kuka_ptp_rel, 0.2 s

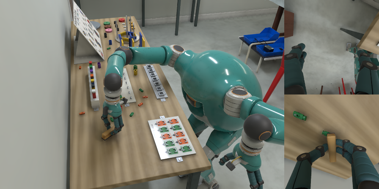R joints 139 37 -77 68 -83 93 131, 619 20 842, 13 4 -99, -36 93 -1, 14, tips 0 -15 145, 12 16 147, -12 16 146. L joints 133 123 -69 105 -69 115 -73, 374 494 915, -1 0 -100, 0 -100 0, 126, tips 0 75 145, 12 -74 147, -12 -74 147. Torso joints 229. Base. Camera 883 767 1640, -38 -69 -61, -87 49 0

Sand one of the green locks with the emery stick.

R: PTP_REL {A1 -0.50, A2 2.35, A3 0.25, A4 5.39, A5 0.20, A6 -0.29, A7 2.98}
R: GRIP(0.0)
